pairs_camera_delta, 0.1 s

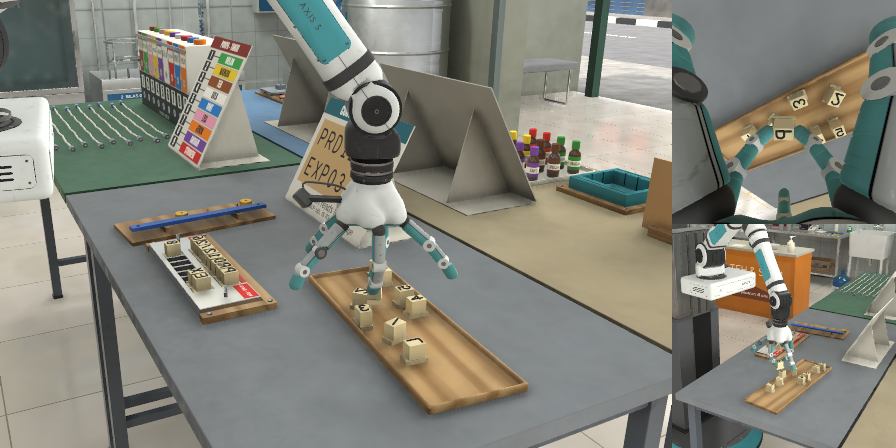R 49 78 1063, -1 94 33, 87 -16 47, 155, tips 0 -119 127, 112 -36 129, 12 16 148, -69 95 130, -20 -7 149. Base. Camera 530, 0 -94 -34

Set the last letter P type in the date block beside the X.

position x=-54 y=-12 z=+31 rotation rx=+0.0 ry=-22.3 rz=-7.4 grip=-2 thumb thumb_x=+0 thumb_y=+0 thumb_z=+0 index index_x=+0 index_y=+0 index_z=+0 middle middle_x=-2 middle_y=-2 middle_z=-1 ring ring_x=+0 ring_y=+0 ring_z=+1 little little_x=+2 little_y=+1 little_z=-1 | base forward=+0 left=+0 turn_left=+0.0
